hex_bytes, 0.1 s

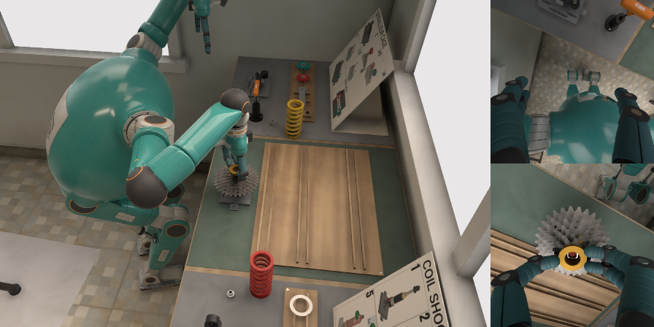R -27 867 860, 0 100 0, -37 0 93, 32, tips 0 -25 129, 12 24 131, -12 24 130. L -138 707 1327, 0 100 0, 22 0 -98, 126, tips 0 75 145, 12 -74 147, -12 -74 147. Base. Camera 958, 0 70 72, 100 0 0

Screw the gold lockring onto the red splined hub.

800800800800800800DC680080E8008007F38018007F3801800800800800800800000800800800800800800800800800800800800
